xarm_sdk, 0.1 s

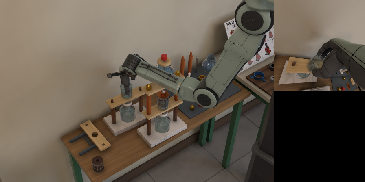R 634 60 236, 0 1 -100, 79 -61 -1, 50, tips 19 21 149, 30 90 150, 8 90 150, -13 51 67. Base. Camera -410 994 1509, 53 -51 -68, -71 -71 -2
arm.set_servo_cartesian([633.9, 60.2, 235.6, -179.6, -0.5, 52.4])
arm.set_gripper_position(371)
arm.move_thumb(18.9, 20.8, 148.7)
arm.move_index(30.4, 90.4, 149.9)
arm.move_middle(8.0, 90.0, 149.9)
arm.move_ring(-13.4, 51.5, 67.4)
base.move(0.0, 0.0, 0.0)

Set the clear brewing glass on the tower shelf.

arm.set_servo_cartesian([634.3, 60.1, 231.8, -179.6, -0.5, 52.4])
arm.set_gripper_position(262)
arm.move_thumb(19.6, 39.8, 145.7)
arm.move_index(29.5, 80.8, 148.6)
arm.move_middle(7.3, 80.3, 147.6)
arm.move_ring(-13.4, 50.7, 67.9)
